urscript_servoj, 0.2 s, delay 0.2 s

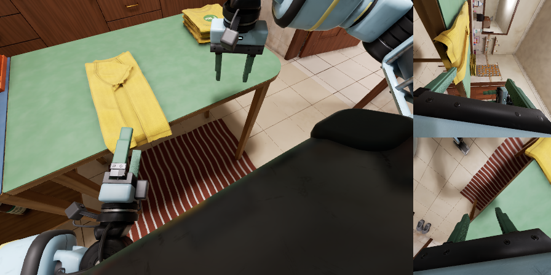R joints 119 54 -73 110 94 -104 91, 485 -275 107, -1 0 -100, 58 82 0, 58. L joints 98 32 -113 135 -48 -82 -1, 442 16 64, 87 -48 11, -19 -12 97, 110. Torso joints 329. Base. Head -30 58. Camera 199 -34 394, 46 -27 -85, -50 -87 0
servoj([2.0820, 0.9449, -1.2755, 1.9202, 1.6349, -1.8210, 1.5949]) # right
rq_move(121) # right
servoj([1.7162, 0.5614, -1.9801, 2.3487, -0.8360, -1.4358, -0.0236]) # left
rq_move(0) # left
set_torso([0.329])
set_base([0.000, 0.000, 0.0000])
set_head([-0.5237, 1.0115])

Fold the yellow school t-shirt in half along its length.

servoj([1.6717, 0.5832, -2.0043, 2.3711, -0.8007, -1.6448, 0.0881]) # left
set_head([-0.5214, 1.0112])
